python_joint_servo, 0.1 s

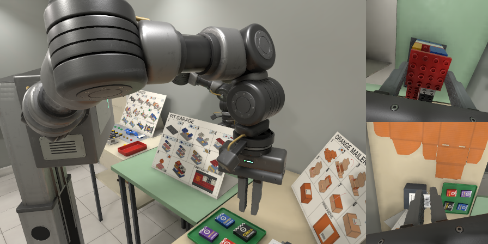R joints 135 54 -133 100 -82 23 72, 478 -471 336, 0 0 -100, -83 56 0, 12. L joints 93 17 -124 54 -63 21 77, 659 280 119, 1 -1 -100, 81 59 0, 63. Torso joints 779. Base. Camera 318 -863 652, 9 94 -33, 99 -11 -4
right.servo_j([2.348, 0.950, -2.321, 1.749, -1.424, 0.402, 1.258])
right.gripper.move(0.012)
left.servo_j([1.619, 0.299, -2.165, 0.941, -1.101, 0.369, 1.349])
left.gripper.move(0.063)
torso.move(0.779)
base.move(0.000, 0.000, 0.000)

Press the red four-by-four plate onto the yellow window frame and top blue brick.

right.servo_j([2.349, 0.951, -2.321, 1.750, -1.424, 0.402, 1.259])
left.servo_j([1.619, 0.300, -2.164, 0.945, -1.101, 0.367, 1.352])
left.gripper.move(0.053)
